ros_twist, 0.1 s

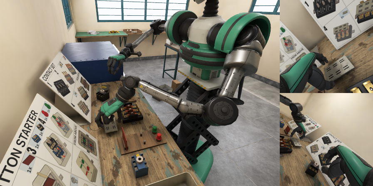R 471 -237 151, 44 32 -84, 68 49 54, 15, tips 15 32 124, 24 62 126, 6 61 125, -10 40 66, -21 40 59. L 554 105 50, 0 0 -100, -100 1 0, 63, tips 15 -8 125, 24 -86 125, 6 -86 125, -10 -40 66, -21 -39 60. Base. Camera 607 627 504, -30 -81 -50, -94 33 2

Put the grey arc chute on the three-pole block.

right_twist: {linear: {x: 0.000, y: 0.000, z: 0.000}, angular: {x: 0.00, y: 0.00, z: 0.00}}
right_gripper: {position: 0.015}
right_thumb: {thumb_x: 0.000, thumb_y: 0.000, thumb_z: 0.000}
right_index: {index_x: 0.000, index_y: 0.000, index_z: 0.000}
right_middle: {middle_x: 0.000, middle_y: 0.000, middle_z: 0.000}
right_ring: {ring_x: 0.000, ring_y: 0.000, ring_z: 0.000}
right_little: {little_x: 0.000, little_y: 0.000, little_z: 0.000}
left_twist: {linear: {x: 0.000, y: -0.001, z: -0.056}, angular: {x: 0.00, y: 0.00, z: 0.00}}
left_gripper: {position: 0.063}
left_thumb: {thumb_x: 0.000, thumb_y: 0.000, thumb_z: 0.000}
left_index: {index_x: 0.000, index_y: 0.000, index_z: 0.000}
left_middle: {middle_x: 0.000, middle_y: 0.000, middle_z: 0.000}
left_ring: {ring_x: 0.000, ring_y: 0.000, ring_z: 0.000}
left_little: {little_x: 0.000, little_y: 0.000, little_z: 0.000}
cmd_vel: {linear: {x: 0.000, y: 0.000}, angular: {z: 0.00}}
